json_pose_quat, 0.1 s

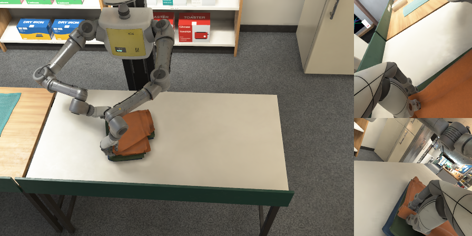R 568 -58 59, -5 18 -98, -28 94 19, 2, tips 17 43 133, 26 61 137, 7 62 135, -12 60 132. L 775 -3 57, -5 18 -98, -27 94 19, 2, tips 16 -35 133, 26 -53 136, 5 -54 137, -11 -52 132. Base. Camera 1787 488 1693, -60 -8 -79, -7 100 -4
{"right": {"position": [0.568, -0.058, 0.059], "rotation": [0.012, 0.142, -0.985, -0.094], "gripper": 0.002, "thumb": [0.017, 0.043, 0.133], "index": [0.026, 0.061, 0.137], "middle": [0.007, 0.062, 0.135], "ring": [-0.012, 0.060, 0.132]}, "left": {"position": [0.775, -0.003, 0.057], "rotation": [0.011, 0.140, -0.985, -0.095], "gripper": 0.002, "thumb": [0.016, -0.035, 0.133], "index": [0.026, -0.053, 0.136], "middle": [0.005, -0.054, 0.137], "ring": [-0.011, -0.052, 0.132]}, "base": [0.000, 0.000, 0.000]}

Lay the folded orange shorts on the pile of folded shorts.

{"right": {"position": [0.570, -0.061, 0.056], "rotation": [0.014, 0.141, -0.985, -0.099], "gripper": 0.000, "thumb": [0.023, 0.084, 0.109], "index": [0.019, 0.031, 0.122], "middle": [0.005, 0.048, 0.128], "ring": [-0.011, 0.052, 0.128]}, "left": {"position": [0.776, -0.005, 0.055], "rotation": [0.015, 0.140, -0.985, -0.102], "gripper": 0.000, "thumb": [0.022, -0.077, 0.111], "index": [0.017, -0.027, 0.121], "middle": [0.005, -0.037, 0.127], "ring": [-0.011, -0.051, 0.131]}}
